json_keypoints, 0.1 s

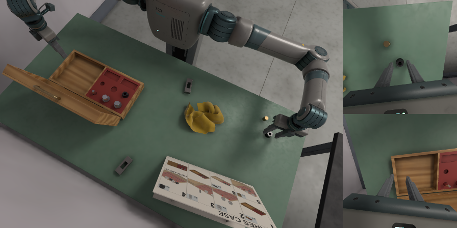R 482 -418 128, 0 0 -100, 26 97 0, 44. L 344 681 38, 0 0 -100, -8 100 0, 48. Base. Camera 773 308 900, -32 -12 -94, -46 89 4
{"right": {"points": [482.5, -417.7, 248.0, 473.7, -448.5, 128.0, 490.3, -386.8, 128.0]}, "left": {"points": [344.0, 681.1, 157.7, 341.3, 714.6, 37.6, 346.7, 646.9, 37.8]}, "base": [0.0, 0.0, 0.000]}

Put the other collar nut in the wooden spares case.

{"right": {"points": [482.7, -417.8, 248.1, 473.7, -448.5, 128.1, 490.4, -386.8, 128.1]}, "left": {"points": [344.2, 680.9, 143.7, 341.7, 714.3, 23.6, 347.1, 646.6, 23.9]}, "base": [0.0, 0.1, 0.000]}
